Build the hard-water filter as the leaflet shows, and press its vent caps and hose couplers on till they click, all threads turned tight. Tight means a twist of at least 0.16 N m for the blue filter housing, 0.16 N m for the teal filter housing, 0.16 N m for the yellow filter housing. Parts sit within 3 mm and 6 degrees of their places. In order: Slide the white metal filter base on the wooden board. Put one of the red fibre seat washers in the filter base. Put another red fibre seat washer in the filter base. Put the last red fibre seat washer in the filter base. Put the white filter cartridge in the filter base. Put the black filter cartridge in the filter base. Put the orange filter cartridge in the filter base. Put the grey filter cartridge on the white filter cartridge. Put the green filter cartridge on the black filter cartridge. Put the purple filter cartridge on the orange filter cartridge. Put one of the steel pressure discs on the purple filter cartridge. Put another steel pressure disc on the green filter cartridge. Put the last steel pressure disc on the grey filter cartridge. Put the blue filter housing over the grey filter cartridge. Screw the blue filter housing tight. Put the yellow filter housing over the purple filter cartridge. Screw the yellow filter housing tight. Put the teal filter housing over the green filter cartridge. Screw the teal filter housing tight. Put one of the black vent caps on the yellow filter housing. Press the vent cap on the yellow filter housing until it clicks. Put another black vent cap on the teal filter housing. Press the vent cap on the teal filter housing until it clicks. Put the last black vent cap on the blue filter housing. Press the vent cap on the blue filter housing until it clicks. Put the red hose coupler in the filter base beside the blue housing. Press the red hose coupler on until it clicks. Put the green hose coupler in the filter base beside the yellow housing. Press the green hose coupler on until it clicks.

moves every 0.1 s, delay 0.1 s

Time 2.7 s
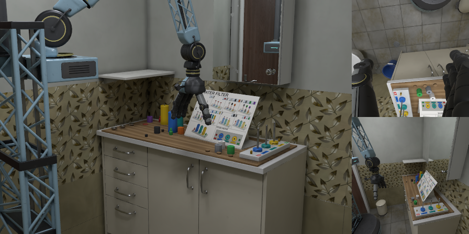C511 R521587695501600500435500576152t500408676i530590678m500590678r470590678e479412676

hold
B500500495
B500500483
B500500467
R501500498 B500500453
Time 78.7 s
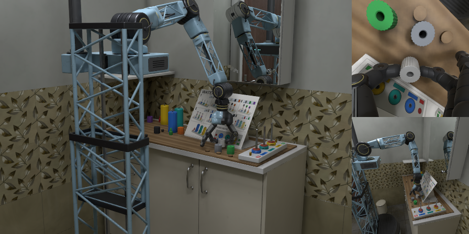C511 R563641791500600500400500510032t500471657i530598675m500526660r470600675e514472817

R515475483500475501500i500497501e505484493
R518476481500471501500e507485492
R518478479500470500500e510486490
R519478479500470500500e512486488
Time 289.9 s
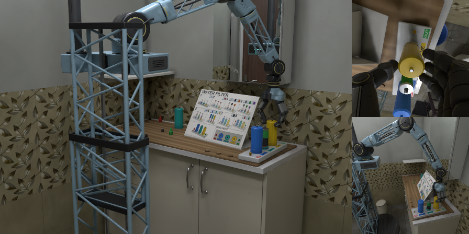C511 R626611784500600500586500449054t500463676i530532678m500540678r470532678e560450759

R499500501500507500500t500530489i500487496m500480496r500487496
R500500500500513500500
R501500500500516500500t500528490i500489498m500474495r500492498
R501499500500517501500m500473494
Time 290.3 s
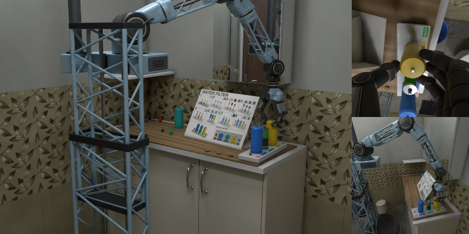C511 R626611784501600500579500439049t500468675i530526676m500541678r470523675e559451761

R501499500500513501500r500494499
R501500499500509500500t500526490i500490497m500474494r500495499
R501500499500507500500t500525491i500492497m500475494r500496499
R501499499500506501500t500524492i500492498m500476495r500497499
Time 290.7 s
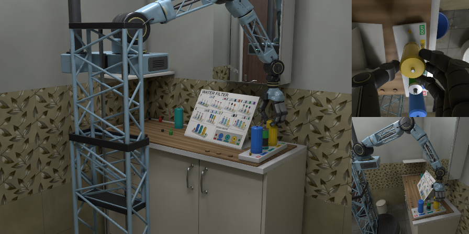C511 R626611784501600500569499427049t500468675i530525677m500540678r470522676e558451764

R500500500500500500500t500523492i500493498m500477495
hold
hold
hold
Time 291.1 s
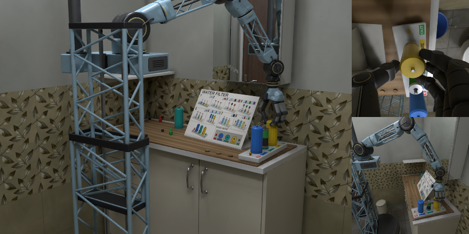C511 R626611784501600500568499427049t500468675i530525677m500540678r470522676e557451764

hold
Rt500519494i500494498m500480496r500498499
R500499500t500508498i500497499m500492499r500499500
Rt500499500i500501500m500500501r500501500
Rm500501500
Ri500501500r500501500
Rt500500499i500501500m500500499r500501500
Rt500498500i500502500m500502500r500503500
Rt500494500i500509500m500506499r500509500
Rt500489501i500517501m500508500r500520502
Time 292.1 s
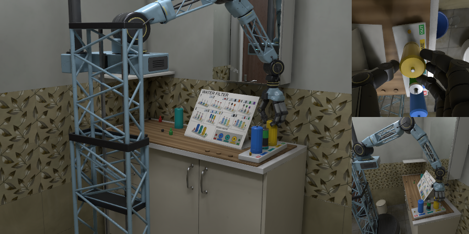C511 R626611784501600500568499427056t500464675i530528677m500543678r470525676e558451764

Rt500491501m500505500r500516502
Ri500508501m500501500
R500498499500499500500
R498493497500498500500t500496500i500504500m500503500r500505500
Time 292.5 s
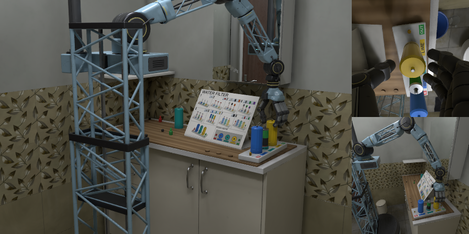C511 R626611784501600500568499427070t500456676i530543678m500549678r470542678e558451764

R494488495500495500500t500496500i500503500m500502500r500504500
R486485491500488500500m500501500
R476484489500481499500m500499500
R468481495500475499500m500498500
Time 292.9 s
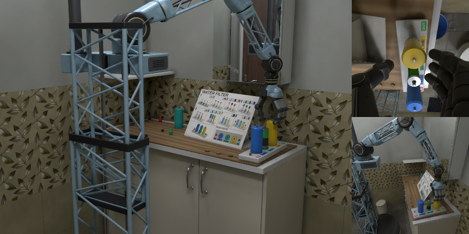C511 R622606781501600500577499436075t500452676i530546678m500551678r470546678e556445762

R461479504500472500500m500497500
R457480511500471501500m500497500
R456484513500470501500
R457486515500470501500
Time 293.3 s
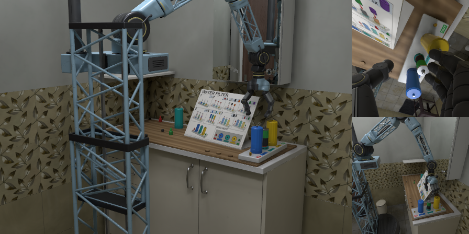C511 R606598783502600501596498472073t500452676i530546678m500548678r470546678e550431758

R457487518500470501500m500499500
R458489524500471501500
R461493529500471500500
R463495534500470501500
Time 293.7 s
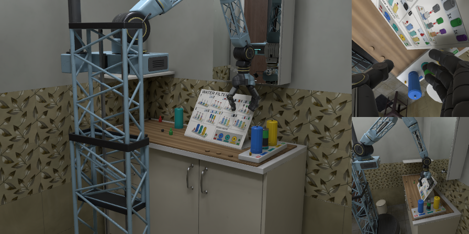C511 R588593792502600501599498516072t500452676i530546678m500547678r470546678e543422759

R463497536500470501500
R464497538500471501500
R463498539500471500500e489500516
R463498540500471500500
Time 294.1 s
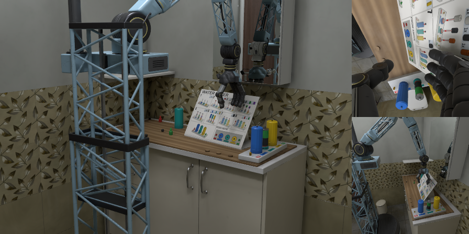C511 R572592808501600502582498557072t500452676i530546678m500547678r470546678e538420765

R463498540500470500500
R464498541500470501500
R463499541500471501500
R463499540500471500500
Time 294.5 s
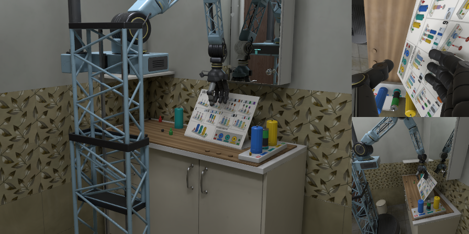C511 R556591825500600501550499587072t500452676i530546678m500547678r470546678e532420773

R463499540500471500500
R463499540500471500500
R464500540500472500500
R465501541501472500500e495512517
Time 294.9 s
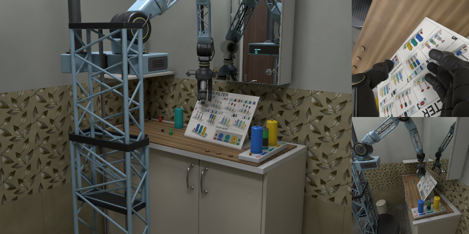C511 R540591842500600501509499600072t500452676i530546678m500547678r470546678e527423781

R465502542501472500500
R468504544500473500500
R471506546500474500500
R476509548500475500500
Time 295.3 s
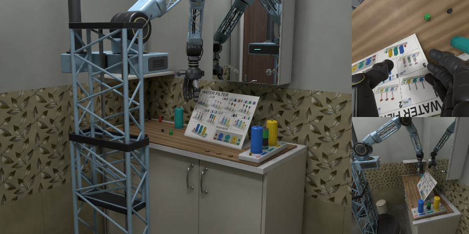C511 R526592861500600500469500595072t500452676i530546678m500547678r470546678e525429790

R480511549501476501500
R483512550501477501500
R484512551501477500500
R484512551501477499500
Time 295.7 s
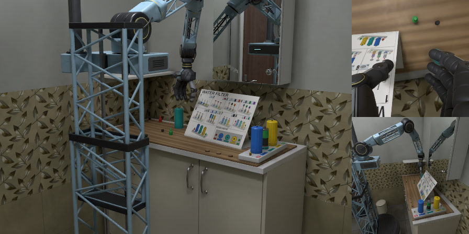C511 R518597881499600500437499578072t500452676i530546678m500547678r470546678e524443799

R484513550501477499500
R486514549501478500500
R487514546501479500500
R490514535501484500500
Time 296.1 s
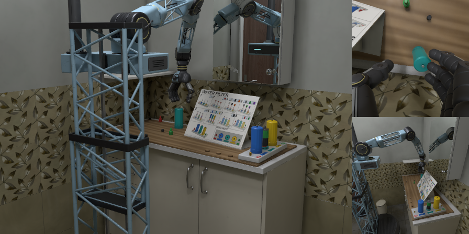C511 R512602903499600499415500553072t500452676i530546678m500547678r470546678e520460810

R493513523501489499500
R497508511e497515505
R500503503
R501500500501500500500
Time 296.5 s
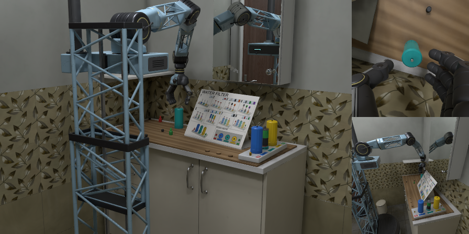C511 R509607911500600499409500541072t500452676i530546678m500547678r470546678e516473816

hold
hold
R500510500
R500519499
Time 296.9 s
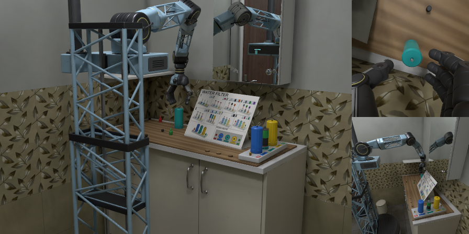C511 R509607911500600500409500541072t500452676i530546678m500547678r470546678e516473816

R499524499
R499522500
R499516500
R500510500
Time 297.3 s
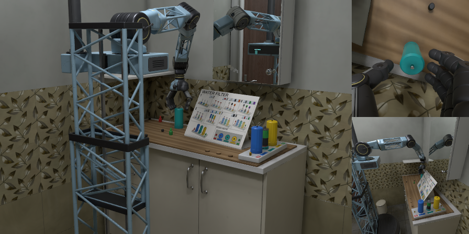C511 R509617911500600500409500541072t500452676i530546678m500547678r470546678e515479817

R500504500
hold
hold
hold
R500501500t500504500i500497500m500496500r500497500
